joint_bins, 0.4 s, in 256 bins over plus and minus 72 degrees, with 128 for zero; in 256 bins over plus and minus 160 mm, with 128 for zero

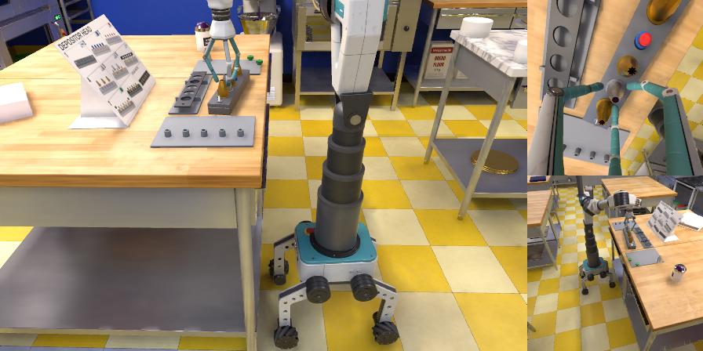R joints -42 125 37 121 -75 67 65, 397 -230 979, 0 0 -100, -97 23 0, 52, tips 0 -32 199, 28 16 200, -28 16 200. Torso joints 360. Base. Camera 306 1061 1438, -2 -83 -56, -100 4 -2

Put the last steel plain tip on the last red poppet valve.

138 119 128 122 132 143 115 76 128 128 128 128 128 128 128 128 128 128 128 128 128
